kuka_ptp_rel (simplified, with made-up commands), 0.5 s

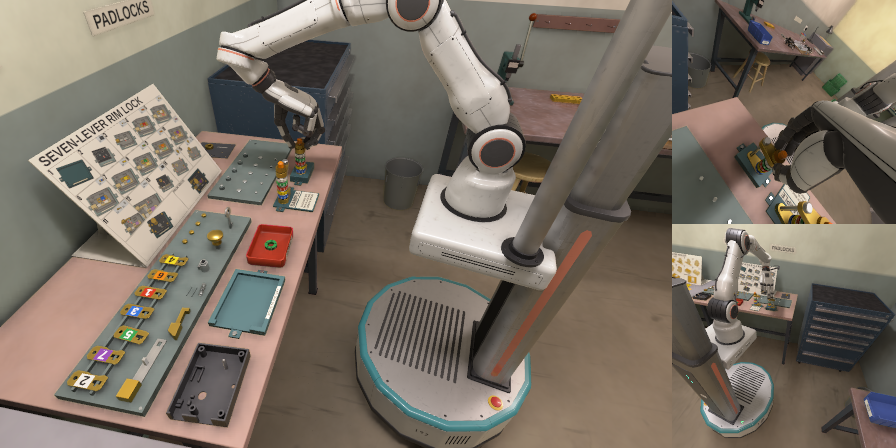R joints -8 34 80 -60 126 112, 573 -6 946, -2 -1 -100, -83 -55 2, 24, tips 18 44 175, 34 90 178, 8 89 177, -14 60 80, -33 60 72. Torso joints 476. Base. Camera 142 845 1443, 26 -72 -65, -93 -36 3

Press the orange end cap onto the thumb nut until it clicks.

PTP_REL {A1 -0.22, A2 -1.53, A3 -1.36, A4 -3.50, A5 4.34, A6 -4.67}
GRIP(26.5)
SET_thumb({thumb_x 2.7, thumb_y -1.9, thumb_z 0.3})
SET_index({index_x 0.0, index_y 1.0, index_z 0.0})
SET_middle({middle_x 1.0, middle_y 1.5, middle_z 1.0})
SET_ring({ring_x 0.3, ring_y -2.3, ring_z 8.2})
SET_little({little_x 2.3, little_y -4.2, little_z 8.2})
